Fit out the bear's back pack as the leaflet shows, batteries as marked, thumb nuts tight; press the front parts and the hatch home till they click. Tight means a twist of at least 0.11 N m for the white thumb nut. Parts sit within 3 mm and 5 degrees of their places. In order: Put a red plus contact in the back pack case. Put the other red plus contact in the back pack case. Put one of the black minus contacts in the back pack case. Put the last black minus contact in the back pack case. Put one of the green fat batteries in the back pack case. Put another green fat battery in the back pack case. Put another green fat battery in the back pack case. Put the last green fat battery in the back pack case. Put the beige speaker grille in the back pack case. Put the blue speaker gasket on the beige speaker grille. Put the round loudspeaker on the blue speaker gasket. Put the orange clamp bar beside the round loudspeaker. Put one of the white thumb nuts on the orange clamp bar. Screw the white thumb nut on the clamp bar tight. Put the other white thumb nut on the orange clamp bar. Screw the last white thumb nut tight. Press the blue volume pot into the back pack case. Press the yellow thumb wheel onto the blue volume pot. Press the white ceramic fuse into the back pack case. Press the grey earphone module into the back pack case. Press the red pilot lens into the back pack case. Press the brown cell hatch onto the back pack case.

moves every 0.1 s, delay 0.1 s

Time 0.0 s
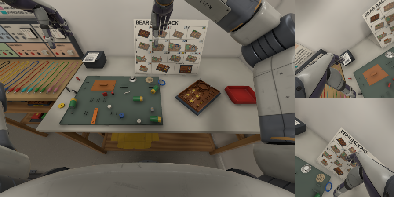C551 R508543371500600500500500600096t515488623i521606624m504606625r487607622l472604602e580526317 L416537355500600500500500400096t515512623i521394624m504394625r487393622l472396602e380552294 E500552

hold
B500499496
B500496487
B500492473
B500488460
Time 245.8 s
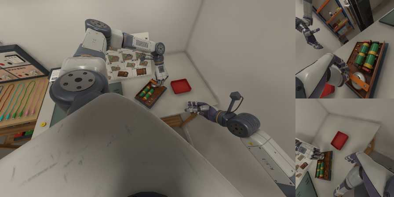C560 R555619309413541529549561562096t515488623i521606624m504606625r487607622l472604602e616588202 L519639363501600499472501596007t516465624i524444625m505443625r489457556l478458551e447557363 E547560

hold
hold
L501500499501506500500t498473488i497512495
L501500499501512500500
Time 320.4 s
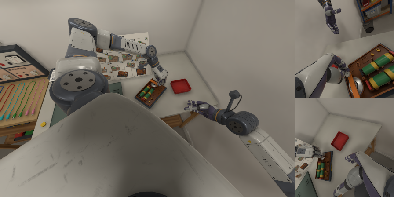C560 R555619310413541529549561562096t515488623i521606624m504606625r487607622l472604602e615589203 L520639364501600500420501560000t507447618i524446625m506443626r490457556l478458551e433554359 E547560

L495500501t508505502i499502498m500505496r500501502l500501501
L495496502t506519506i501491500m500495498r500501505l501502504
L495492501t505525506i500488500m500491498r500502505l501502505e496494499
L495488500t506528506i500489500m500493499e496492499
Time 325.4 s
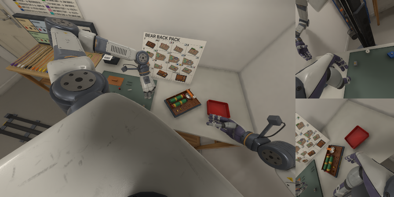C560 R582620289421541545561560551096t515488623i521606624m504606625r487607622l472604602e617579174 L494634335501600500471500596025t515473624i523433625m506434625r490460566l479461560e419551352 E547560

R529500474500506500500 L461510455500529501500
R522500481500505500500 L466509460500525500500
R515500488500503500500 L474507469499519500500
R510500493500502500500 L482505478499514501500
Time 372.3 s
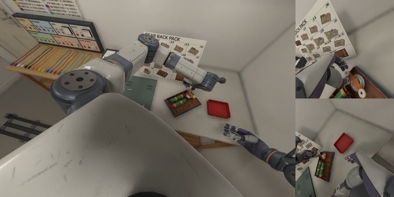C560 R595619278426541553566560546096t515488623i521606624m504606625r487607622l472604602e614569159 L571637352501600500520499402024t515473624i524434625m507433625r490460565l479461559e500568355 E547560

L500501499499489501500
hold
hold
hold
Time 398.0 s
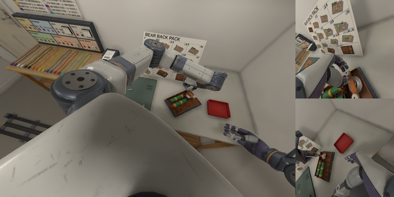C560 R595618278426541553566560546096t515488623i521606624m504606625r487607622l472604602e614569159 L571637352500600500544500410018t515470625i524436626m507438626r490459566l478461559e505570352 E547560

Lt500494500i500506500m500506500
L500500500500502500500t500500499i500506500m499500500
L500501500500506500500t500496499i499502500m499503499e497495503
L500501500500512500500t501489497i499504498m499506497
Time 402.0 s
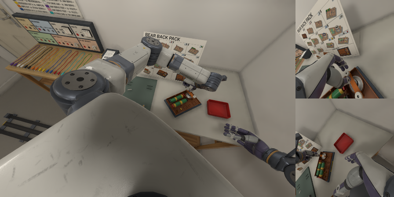C560 R595618278426541553566560546096t515488623i521606624m504606625r487607622l472604602e614569159 L571637352501600500535500406024t515473625i524434625m506434625r490459566l478461560e503570353 E547560

hold
L499500501
hold
L500501500t500494500i500504500m500505500
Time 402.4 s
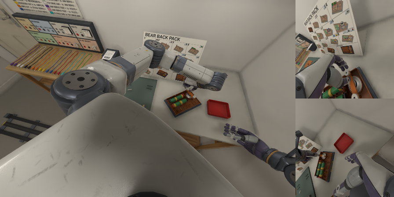C560 R595618278426541553566560546096t515488623i521606624m504606625r487607622l472604602e614569159 L571637352500600500544500410024t515473625i524434625m506434625r490459566l478461560e505571352 E547560

L500502500
L500503500500501500500t500495500i500505500m500505500
Lt500495500i500505500m500506500
L500501500500501500500t500497500i500505500m500505500
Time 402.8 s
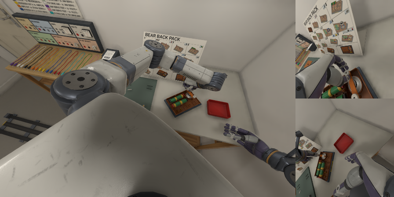C560 R595618278426541553566560546096t515488623i521606624m504606625r487607622l472604602e614569159 L571638352500600500544500410014t515468625i524438625m506439625r490459566l478461560e505571352 E547560

L500500500500502500500t500500499i500505500m500501499
L500500500500506500500t500494498i499502499m500504498
L500500500500512500500t501482494i498506497m499509496r500500498l501500498
L500500500500523500500t502477492i498509496m499511495r500500497e487490510
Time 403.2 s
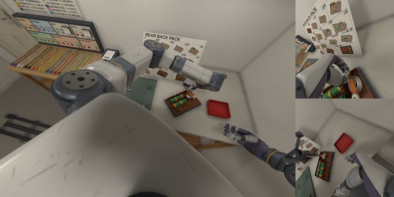C560 R595618278426541553566560546096t515488623i521606624m504606625r487607622l472604602e614569159 L571638352500600500540500408011t515467624i524442626m507441625r490459566l478461560e504571352 E547560

L500500500500537500500r500500497l501500497
L500500501500547500500t501480493r500500497
L500500501500551500500t500477491i498510496m500511495r500500497l501500498e464482518
L500499501500551500500t500475490i498511496m500512495r500500497l500500498
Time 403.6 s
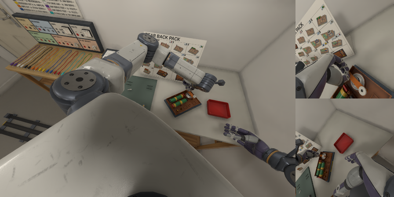C560 R595618278426541553566560546096t515488623i521606624m504606625r487607622l472604602e614569159 L571638352499600500494500400008t517465624i524442625m506442625r490460562l479460557e496566358 E547560

L500500500499549500500t501472488i498512496m499513494r500500497l500500498
L500500500499545499500l500500498e467486510
L500499500500541499500r500499497l500499498
L500500501500537499500t500473488l500499498
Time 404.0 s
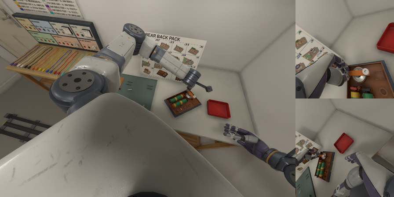C560 R595618278426541553566560546096t515488623i521606624m504606625r487607622l472604602e614569159 L571638351499600500432499427006t517464624i525444625m505442625r490460559l479460554e481560363 E547560

L501500501499534499500
L501499501499530500500e493482503
L501500501499526500500m501514493r500499499l500499499
L501500500500523500500
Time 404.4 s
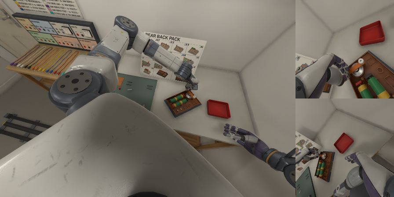C560 R595619278426541553566560546096t515488623i521606624m504606625r487607622l472604602e615569159 L570638351499600500405499468006t517464624i525444625m505442625r490459557l478459552e475554364 E547560

L501500500500520500500
L501499500500514500500t499476490i497509496m499512494r499499499
Lt498480492i497508497m499511495
Lt498477490i497509496m499512494
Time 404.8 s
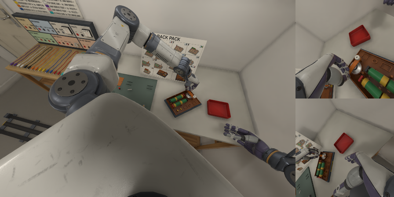C560 R595618278426541553566560546096t515488623i521606624m504606625r487607622l472604602e614569159 L570638352499600500400499496007t517464624i525444625m506442625r490458556l478458551e477548365 E547560

L501500500t499474489i497511496m500513494r500499500
Lt499473488i497511495
L501499500t499479492i498508497m499510496
L501498500500499500500t499493498i500503499m499504499
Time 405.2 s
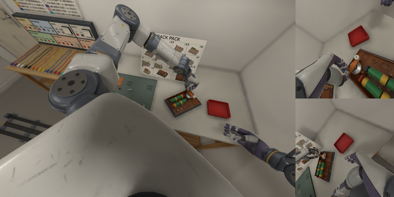C560 R595618278426541553566560546096t515488623i521606624m504606625r487607622l472604602e614569159 L570638352500600500400500497007t516465624i524443625m507442626r490457556l478458551e477547365 E547560

L501497500500497500500t500501500i500499500m499499500r500501500
L501498500500492500500t500503500i500497500m500497500
L501498500500488500500t500504499i500495500m500495499
L499500500500481500500t499506499i500492500m501493499r500501502l501502502e496511500
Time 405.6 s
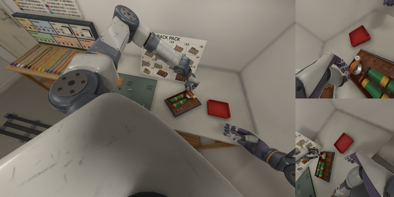C560 R595618278426541553566560546096t515488623i521606624m504606625r487607622l472604602e614569159 L571637352500600500400500492012t516468625i524442625m506440626r490458556l478458551e476548365 E547560

L500500500500474500500r500502506l501502505
L500501500500468500500t499503500r500501505l501502505
L501500500500464500500l500501502
L501500500500460500500t500499500r500500502l500500502e519516495
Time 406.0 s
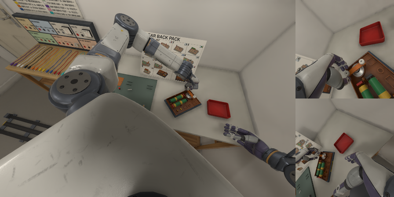C560 R595618278426541553566560546096t515488623i521606624m504606625r487607622l472604602e614569159 L571638352499600500409499459025t515473624i524434625m506433625r490460561l479461555e476555364 E547560

L501500499500456500500r500500502l500500502
L500501499501452500500r500500502e535514490
L500501500501449501500r500500502l500500502
L501500500500447501500r500500502
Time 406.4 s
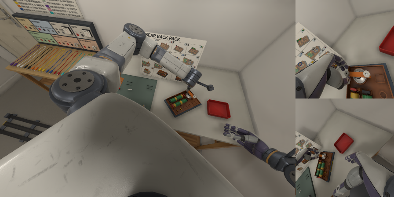C560 R595619278426541553566560546096t515488623i521606624m504606625r487607622l472604602e614569159 L571638352501600499449500414024t515473624i524434625m506433625r490459563l478461558e485561362 E547560

L500501500500447501500r500500502e541516481
L500501500500450501500
L500500499500455501500
L499501499500472501500
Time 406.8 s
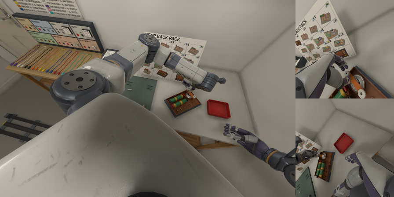C560 R595619278426541553566560546096t515488623i521606624m504606625r487607622l472604602e614569159 L571637352501600500520500402024t515473624i524434625m507433625r490459566l478461559e500568355 E547560

L499501499500489501500
hold
L500500500
hold
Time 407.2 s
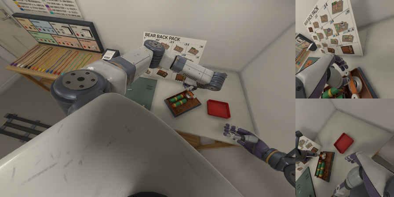C560 R595618278426541553566560546096t515488623i521606624m504606625r487607622l472604602e614569159 L571638352500600500545500410024t515473624i524434625m506433625r490459566l478461559e505571352 E547560

Lt500497500i500504500m500504500
L500502500
L500503500500501500500t500497500i500504500m500504500
Lt500497500i500504500m500504500
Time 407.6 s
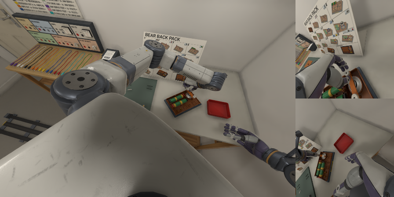C560 R595619278426541553566560546096t515488623i521606624m504606625r487607622l472604602e614569159 L571638352500600500544500410019t515470624i524437625m506436625r490459566l478461559e505571352 E547560

L500500500500502500500i500504500m500504500
L500500500t499497500i500504500m500504500
L500500501500505500500t499497500i500504500m500499500
L500500500500512500500t500502500i500505500m500499500
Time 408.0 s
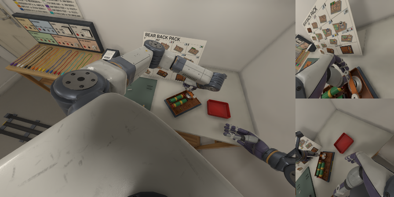C560 R595618278426541553566560546096t515488623i521606624m504606625r487607622l472604602e614569159 L571638352500600500542500409013t515468624i524441625m507440625r490459566l478461559e505571352 E547560

L500500500500519500500t501491498i499504499m499505498r500500499e490492508
L500500500500525500500t502482494i498507497m499510496r500500497l501500497
L500500500500529500500t501488496i498505497m500507497
L500500500500530500500t501487495i498506497r500500497e480488512
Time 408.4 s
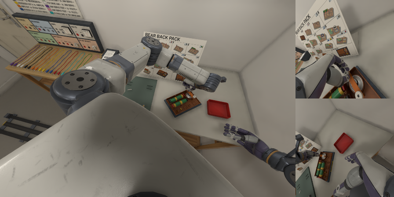C560 R595618278426541553566560546096t515488623i521606624m504606625r487607622l472604602e614569159 L571638352500600500519500402009t516466624i524443625m506442625r490459564l478461558e501568355 E547560

L500500500500530500500t500484494i498507497m500507497r500500497l501499498
L500499500500530500500t499482494i498509497m499508497l501499498
L500499500500531499500r500500497l500499498
L500499500499530499500t498482494l500500498e477490509
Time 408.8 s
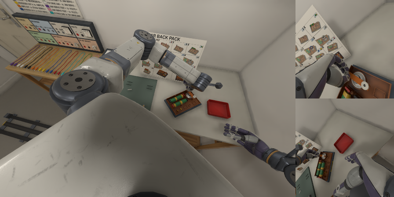C560 R595618278426541553566560546096t515488623i521606624m504606625r487607622l472604602e614569159 L571638352499600500476500403008t517465623i523443625m506442624r490459561l479460555e492564359 E547560

L500499500499530500500t498480492i498511496m500509496r500499497l500500498
L500500501500530500500t498477490i498512495m500510495l500499498
L500500501500530499500t497480491i498511495m501509495e479490506
L500499501500530499500t497478490i498512495m501510495r499499498l500499499
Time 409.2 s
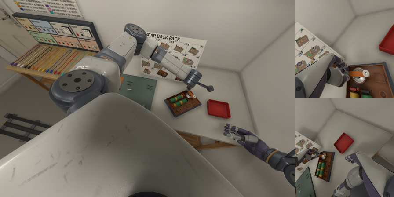C560 R595618278426541553566560546096t515488623i521606624m504606625r487607622l472604602e614569159 L571638352499600500438500422007t518465624i523443625m505443624r490459558l479460552e483561362 E547560

L500499501499526500500t497477490l500499499
L500499500499518500500t496476490r500499499
L501499500500512500500
L501499500500510500500
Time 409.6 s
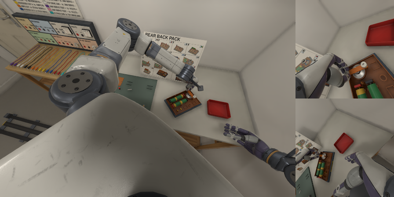C560 R595618278426541553566560546096t515488623i521606624m504606625r487607622l472604602e614569159 L571638352500600500414499448007t519465623i524443625m506443624r490458556l478458551e477557364 E547560

L501499500500510499500
L501499500500510499500t494476490r499499500
L500499500500510500500e500490501
L500500500500497500500
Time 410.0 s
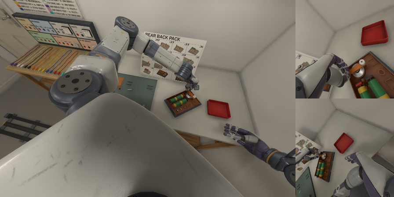C560 R595618278426541553566560546096t515488623i521606624m504606625r487607622l472604602e614569159 L571638352500600500408500461007t519465623i524443625m506443624r490457556l478458551e475556364 E547560

hold
Lt493476490i498510496
hold
hold
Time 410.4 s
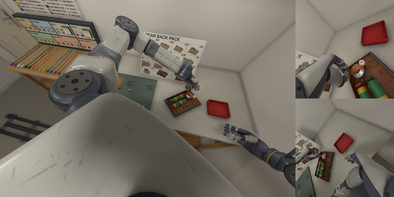C560 R595619278426541553566560546096t515488623i521606624m504606625r487607622l472604602e614569159 L571638352500600500409500458007t518465624i524444624m507442625r489457556l478458551e476555364 E547560

L499500501500510500500t493475489i498509496m499512494
L499500502500519500500
L499500503500516500500m499513494
Li499507497
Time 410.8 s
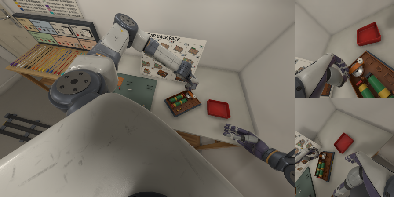C560 R595619278426541553566560546096t515488623i521606624m504606625r487607622l472604602e614569159 L571638351500600500404500473006t517465623i523446624m506441625r489457556l478458551e475554365 E547560

Lm499513493
hold
hold
L500500501t492476489i498506498
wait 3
L500500500t491476489m500514493
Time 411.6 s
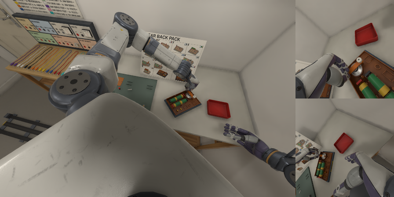C560 R595618278426541553566560546096t515488623i521606624m504606625r487607622l472604602e614569159 L571638351500600500403500476006t517464623i524446624m505441625r489457556l478458551e475553365 E547560

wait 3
L500500500500500500500
Lt490476489i499505498
hold
hold
Lt495481492i499503498m500512494
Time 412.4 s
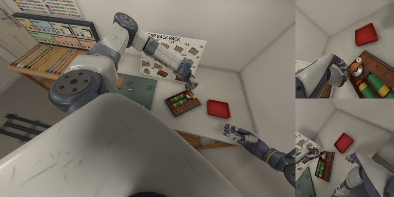C560 R595618278426541553566560546096t515488623i521606624m504606625r487607622l472604602e614569159 L571638351500600500403501475006t516464623i524446624m506441625r489457556l478458551e475553365 E547560

L500500502t497493497i500501499m500505498
L499500504t500501500i500499500m500499500
Lt499503500i500497500m500497500
Lt499504500i500496500m500495500
Lt498506500i500492501m500494500r500500503l500500502
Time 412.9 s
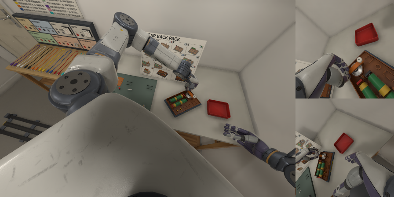C560 R595619278426541553566560546096t515488623i521606624m504606625r487607622l472604602e614569159 L570638352500600500403500476010t518467624i524444624m505439625r489457556l478458551e474553365 E547560

Lt498505500i500491501m500497500r500502506l501502505
Lt498503501m501499500r500501504l500501503
Li500498501r501502504l501502505
Lr501502504
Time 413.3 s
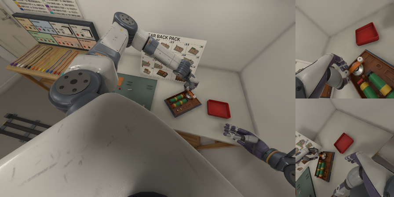C560 R595619278426541553566560546096t515488623i521606624m504606625r487607622l472604602e614569159 L570638352500600500403500476023t515472624i524434625m506434625r490458561l478460555e474553365 E547560

Lt500499500
L500496500r500500502l500500502
L500492500r499499502
L500488500
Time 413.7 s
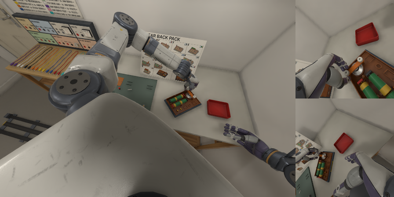C560 R595619278426541553566560546096t515488623i521606624m504606625r487607622l472604602e614569159 L570638352500600500403500476023t515472624i524434626m506434625r491460565l479461559e474552365 E547560

L500486500
L500490500
hold
L500500500
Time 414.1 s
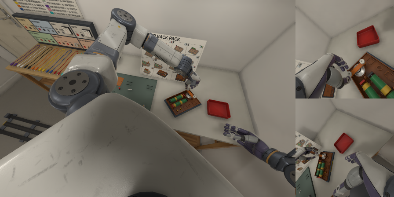C560 R595618278426541553566560546096t515488623i521606624m504606625r487607622l472604602e614569159 L570633352501600500403501476023t515472624i524434626m506434625r490459566l479461560e473550365 E547560

hold
hold
L500502499500493501500t500501500m500499500
L500503499500485501500
L500503499500481501500
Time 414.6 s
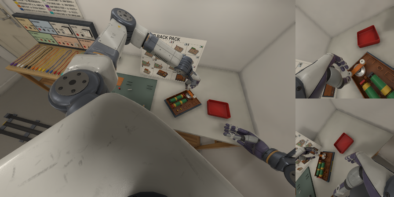C560 R595619278426541553566560546096t515488623i521606624m504606625r487607622l472604602e614569159 L570633352500600500404500473023t515472624i524434626m506434625r490459566l479461560e474550365 E547560

L501503500500481500500e506507499
L501503500500481500500
L500504500500481500500
L500504500500480500500
